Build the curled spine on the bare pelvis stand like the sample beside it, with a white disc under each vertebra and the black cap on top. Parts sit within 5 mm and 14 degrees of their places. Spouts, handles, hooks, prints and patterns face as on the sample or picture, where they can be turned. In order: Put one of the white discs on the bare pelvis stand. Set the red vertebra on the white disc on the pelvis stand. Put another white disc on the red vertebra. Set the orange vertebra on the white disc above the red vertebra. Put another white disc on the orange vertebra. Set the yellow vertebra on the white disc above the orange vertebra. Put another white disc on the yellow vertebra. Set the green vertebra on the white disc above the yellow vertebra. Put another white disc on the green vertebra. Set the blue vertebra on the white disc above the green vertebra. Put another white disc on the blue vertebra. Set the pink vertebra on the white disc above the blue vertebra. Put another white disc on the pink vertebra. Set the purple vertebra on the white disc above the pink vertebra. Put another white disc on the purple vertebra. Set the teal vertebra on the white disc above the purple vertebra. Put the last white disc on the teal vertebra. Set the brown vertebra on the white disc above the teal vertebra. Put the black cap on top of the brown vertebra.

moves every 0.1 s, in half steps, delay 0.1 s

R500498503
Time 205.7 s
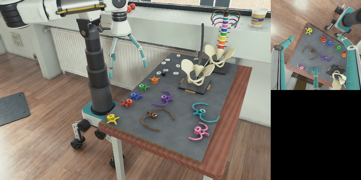C534 R484608463500600500549500587175t500404700i583548700m417548700e398541446

R500502503
R500512503e496522501
R500526503e494544502
R500542503e497562502
R500556503e495568504
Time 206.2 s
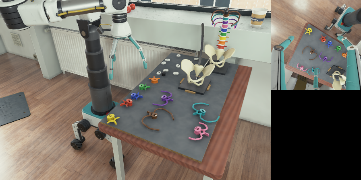C534 R484610463500600500549500587175t500404700i583548700m417548700e398544446

R498554504e496562501
R498552504e496562501
R500548503e497562500
R500554503e497564500
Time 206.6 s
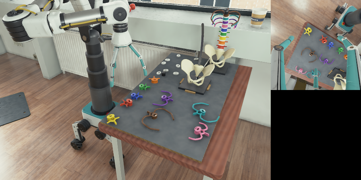C534 R484620463500600500549500587175t500404700i583548700m417548700e398555446

R500554503e497564500
R500552503e497562500
R498548504e497558500
R500546503e499556498
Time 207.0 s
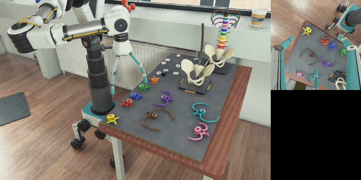C534 R484629463500600500549500587175t500404700i583548700m417548700e398566446

R500548503e498558497
R500550503e498562497
R500552503e498566497
R500548503e499566496
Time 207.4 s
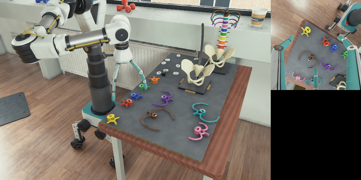C534 R484638463500600500549500587175t500404700i583548700m417548700e398576445

R500538503e499562496
R500522503e500542497
Re497524500
hold
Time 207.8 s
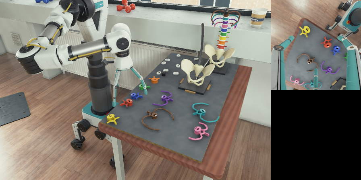C534 R485646463500600500549500587175t500404700i583548700m417548700e399587445

R498498504
hold
hold
R501500512500498500500t500505500i496498500m504498500
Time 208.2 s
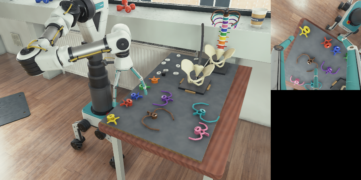C534 R484646463500600500549500587175t500404700i583548700m417548700e399588445

R503500525500494500500t500510500i491495500m509495500
R509502546500488500500t500512500i490494500m510494500
R512504568500482500500t500511500i491495500m509495500
R520508595500476500500t500511500i491495500m509495500
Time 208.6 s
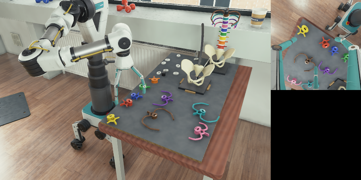C534 R485646467500600500545500589155t500416700i573542700m427542700e400589445

R524508614500470500500t500511500i491495500m509495500
R526510627500466500500t500511500i491495500m509495500
R527510632500466500500t500511500i491494500m509494500e588524508
R525512633500466500500t500511500i491494500m510494500e593508509
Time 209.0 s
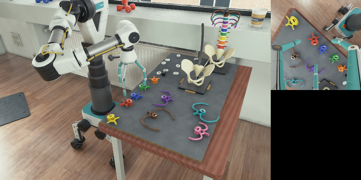C534 R489648486500600500529500596127t500431700i561535700m439535700e411595446

R525510633500466500500t500511500i490495500m510495500e601494510
R526510634500464500500t500511500i490495500m510495500e608490515
R525512633500464500500t500511500i490495500m510494500e612494524
R525512633500464500500t500512500i490494500m510494500e617488531
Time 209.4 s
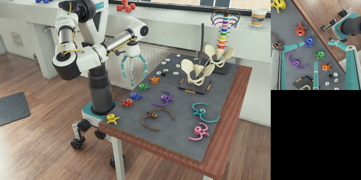C534 R494650508500600499509501600097t500447700i548528700m452528700e430596448

R525514633501466502500t500512500i490494500m510494500e617498541
R527514632501466502500t500512500i490494500m510494500e617504551
R526516630503466500500t500512500i490494500m510494500e614496558
R523518619502468499500t500512500i489494500m511494500e603494559
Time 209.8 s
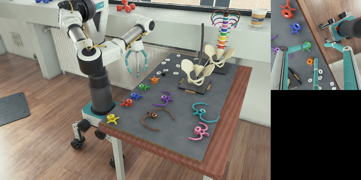C534 R499653530499600499488501599066t500463700i535520700m465520700e452595455

R521520606502472499500t500506500i490494500m509495500
R516526583500478500500t500503500i495497500m505497500
R512530563500484500500t500503499i497498499m503498499
R507528540502490499500t500501500i499499500m501499500
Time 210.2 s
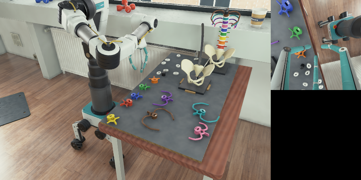C534 R502657547499600499473500596044t500472700i525514700m475515700e469595465

R503524520
R500514507
hold
hold
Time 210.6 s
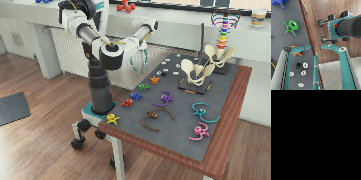C534 R503661551500600500470500595043t500472700i524514700m476514700e471598469

hold
hold
hold
hold
R498496504
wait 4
B505506500
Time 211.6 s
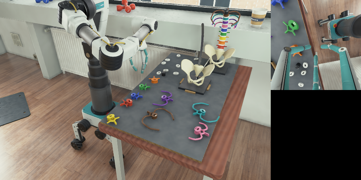C534 R503661551500600500470500595043t500472700i524514700m476514700e471598469

B512517500
R504500505 B522530500
B529541500
B534548500
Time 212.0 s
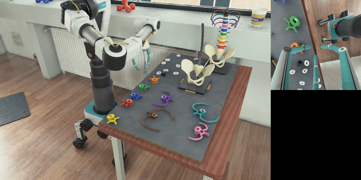C534 R509660553500600501470499595043t500472700i524514700m476514700e478598472

B536551500
B536549500
B533544500
B527536500
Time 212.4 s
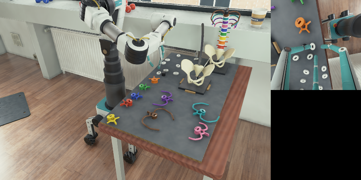C534 R533661566500600500470500595043t500472700i524514700m476514700e502598484

B519526500
B510513500
hold
hold
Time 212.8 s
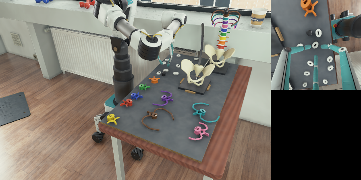C534 R546661572499600500470500595042t500472700i524514700m476514700e513598488

hold
hold
hold
hold
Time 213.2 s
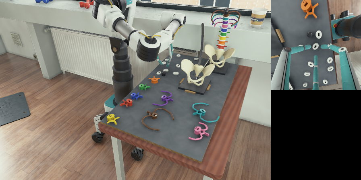C534 R545661570500600501470499595042t500472700i524514700m476514700e513598488

hold
hold
hold
hold
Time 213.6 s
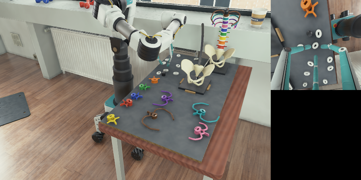C534 R545661571500600500470500595042t500472700i524514700m476514700e514598489

R500504503500502500500
R500510503500504500500
R498522501500508500500
R500532500500508500500
R500538500
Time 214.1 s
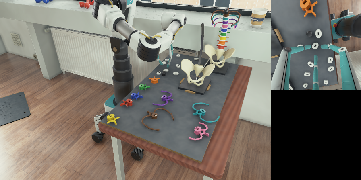C534 R545662571500600500471500596042t500472700i524514700m476514700e513599488

R498536501
R498530501
R500522503
R500514503
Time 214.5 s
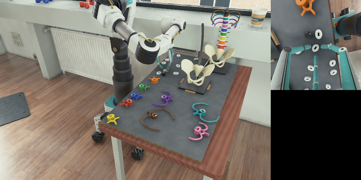C534 R545669570500600500474500597042t500472700i524514700m476514700e511602488

R500510503
hold
hold
hold
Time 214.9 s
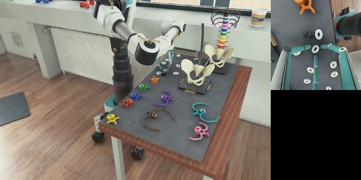C534 R545671570500600501474499596042t500472700i524514700m476514700e511604489

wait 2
R500500503
hold
R500502503
hold
R500502503
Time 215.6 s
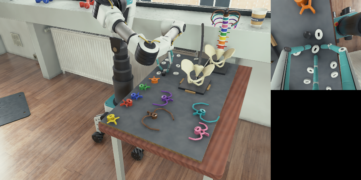C534 R545671570500600501474499596042t500472700i524514700m476514700e511604489

R500502503
hold
R498502501
hold
R500498503
hold
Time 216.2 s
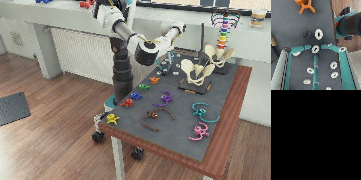C534 R545672570500600501474499596042t500472700i524514700m476514700e510604489

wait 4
Rt500502500i498499500m502499500
Rt500506500i495497500m505497500
R498500501i495497500
Rt500506500i495497500m505497500
Rt500506500i495497500m505497500
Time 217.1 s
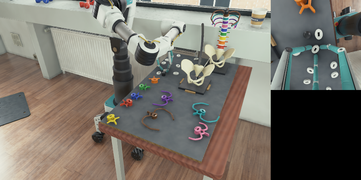C534 R545672571500600501474499596032t500478700i520511700m480511700e511604489

R500500503t500506500i495497500m505497500
Rt500501499i499499499m505497499
Rt500505498i495496498
Rm504498498
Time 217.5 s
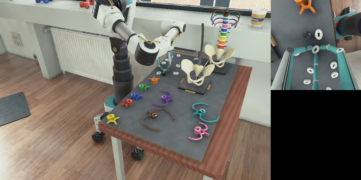C534 R545672570500600500474500596027t500480700i518511700m484509700e511604489

hold
Ri494497499
hold
hold
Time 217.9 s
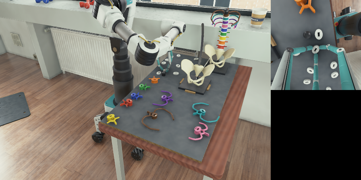C534 R545672570500600501474499596026t500480700i518510700m484510699e511604489

hold
R500490503
R500478503
R502454499499496498500
R504434492500490497500
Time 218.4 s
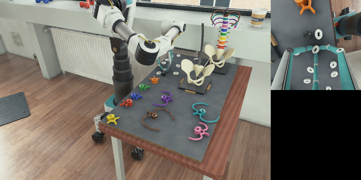C534 R545670570500600501474499596026t500481700i518511700m484510699e511604489

R508422484502480496500
R511422477505472496500
R513422471506462495500
R515424467508458494500
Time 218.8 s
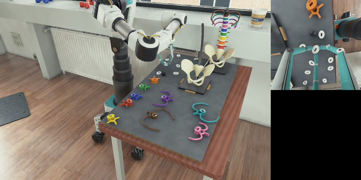C534 R547658567502600502462499593026t500481700i518511700m484510699e511597486

R518426464507454492500
R517428463507454492500
R518430464507454492500
R518432464507454490500
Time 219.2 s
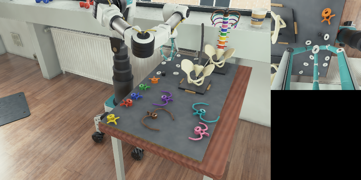C534 R550645561505600507439497579026t500481700i518511700m484510699e506590480

R518434464507454490500
R518434464506454488500
R518434464506454488500
R517436463505454486500
